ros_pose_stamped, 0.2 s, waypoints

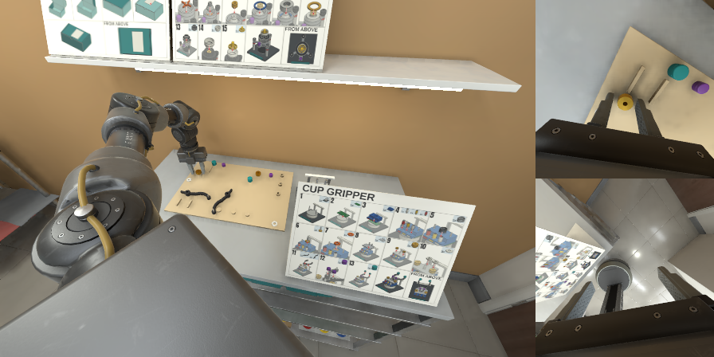R 528 -288 376, 0 0 -100, 0 -100 0, 110. L 380 759 26, 0 0 -100, 74 -68 0, 38. Base. Head 44 44. Camera 110 57 637, 52 49 -70, 69 -73 0
right_pose: {position: {x: 0.5282, y: -0.2882, z: 0.3759}, orientation: {x: 1.000, y: 0.000, z: 0.000, w: 0.000}}
right_gripper: {position: 0.1100}
left_pose: {position: {x: 0.3803, y: 0.7586, z: 0.0265}, orientation: {x: -0.915, y: -0.402, z: 0.000, w: 0.001}}
left_gripper: {position: 0.0384}
base: {forward: 0.0000, left: 0.0000, turn_left: 0.000}
head: {pan: 0.759, tilt: 0.769}

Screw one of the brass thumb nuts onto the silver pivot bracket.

right_pose: {position: {x: 0.5282, y: -0.2883, z: 0.3759}, orientation: {x: 1.000, y: 0.000, z: 0.000, w: 0.000}}
left_pose: {position: {x: 0.3804, y: 0.7587, z: 0.0262}, orientation: {x: -0.915, y: -0.402, z: 0.000, w: 0.001}}
left_gripper: {position: 0.0004}
